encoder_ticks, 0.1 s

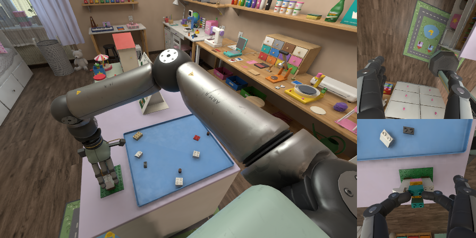R joints 101 0 -111 80 -71 14 -2, 534 45 124, 0 1 -100, -99 14 0, 19, tips 0 -19 129, 23 82 144, 0 17 131, -23 79 145. L joints -7 139 -13 100 -58 44 -159, 421 558 331, 0 0 -100, 0 -100 0, 126, tips 0 76 145, 23 -74 147, 0 -74 147, -23 -74 147. Torso joints 723. Base. Head -32 43. Camera 125 -40 674, 62 -38 -69, -52 -85 0
3199,2053,785,2962,1244,2212,2031,19,0,-19,129,23,82,144,0,17,131,-23,79,145,1967,3628,1904,3183,1394,2546,235,126,0,76,145,23,-74,147,0,-74,147,-23,-74,147,723,0,0,2048,1689,2543

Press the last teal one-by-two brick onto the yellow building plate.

3200,2057,786,2966,1244,2210,2031,4,0,-12,125,23,82,144,0,6,125,-23,79,145,1967,3628,1905,3184,1393,2546,235,126,0,76,145,23,-74,147,0,-74,147,-23,-74,147,723,0,0,2048,1690,2543
